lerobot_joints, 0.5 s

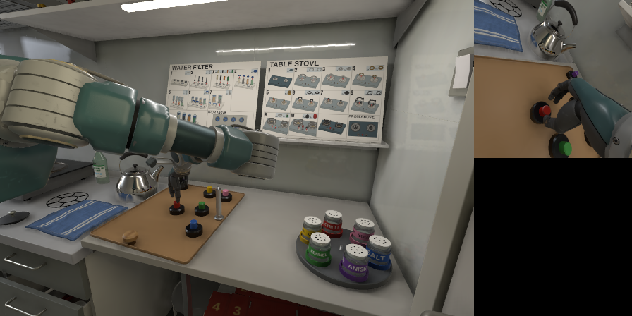R joints 64 45 -86 105 55 -47 24, 523 -37 928, 0 1 -100, 71 70 0, 35, tips 15 22 124, 23 72 125, 6 72 125, -10 40 66, -22 39 59. Torso joints 786. Base. Camera -174 -502 1303, 92 29 -27, 31 -95 0
{"j1.pos": 64.5, "j2.pos": 44.5, "j3.pos": -85.8, "j4.pos": 105.5, "j5.pos": 54.8, "j6.pos": -46.8, "j7.pos": 23.7, "grip.pos": 36, "thumb_x.pos": 15.2, "thumb_y.pos": 22.3, "thumb_z.pos": 123.9, "index_x.pos": 23.5, "index_y.pos": 71.9, "index_z.pos": 125.3, "middle_x.pos": 6.4, "middle_y.pos": 72.0, "middle_z.pos": 124.9, "ring_x.pos": -9.8, "ring_y.pos": 40.1, "ring_z.pos": 66.0, "little_x.pos": -21.6, "little_y.pos": 38.9, "little_z.pos": 59.5, "t1.pos": 786.0, "forward.pos": 0.0, "left.pos": 0.0, "turn_left.pos": 0.0}

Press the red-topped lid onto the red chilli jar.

{"j1.pos": 61.9, "j2.pos": 43.9, "j3.pos": -86.3, "j4.pos": 103.5, "j5.pos": 52.4, "j6.pos": -44.4, "j7.pos": 23.5, "grip.pos": 23, "thumb_x.pos": 15.4, "thumb_y.pos": 27.8, "thumb_z.pos": 123.9, "index_x.pos": 23.5, "index_y.pos": 63.3, "index_z.pos": 125.3, "middle_x.pos": 6.4, "middle_y.pos": 65.3, "middle_z.pos": 124.9, "ring_x.pos": -9.6, "ring_y.pos": 40.2, "ring_z.pos": 66.5, "little_x.pos": -21.3, "little_y.pos": 38.7, "little_z.pos": 60.1, "t1.pos": 786.0, "forward.pos": 0.0, "left.pos": 0.0, "turn_left.pos": 0.0}
